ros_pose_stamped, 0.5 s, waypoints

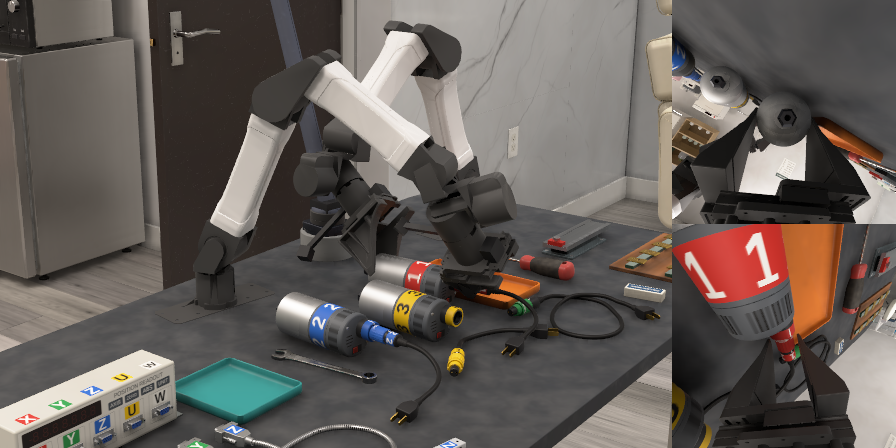R 366 -24 44, 4 61 -79, -17 78 60, 34. L 203 -68 36, 82 -5 -56, -19 92 -35, 65. Camera 1443 -1304 661, -70 65 -30, 68 74 -1
right_pose: {position: {x: 0.3664, y: -0.0242, z: 0.0442}, orientation: {x: -0.074, y: 0.943, z: 0.321, w: 0.044}}
right_gripper: {position: 0.0335}
left_pose: {position: {x: 0.2025, y: -0.0676, z: 0.0358}, orientation: {x: -0.168, y: 0.868, z: -0.116, w: 0.453}}
left_gripper: {position: 0.0649}

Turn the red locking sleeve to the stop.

right_pose: {position: {x: 0.3705, y: -0.0189, z: 0.0491}, orientation: {x: -0.067, y: 0.922, z: 0.375, w: 0.067}}
right_gripper: {position: 0.0334}
left_pose: {position: {x: 0.2027, y: -0.0679, z: 0.0358}, orientation: {x: -0.167, y: 0.868, z: -0.116, w: 0.453}}
left_gripper: {position: 0.0549}
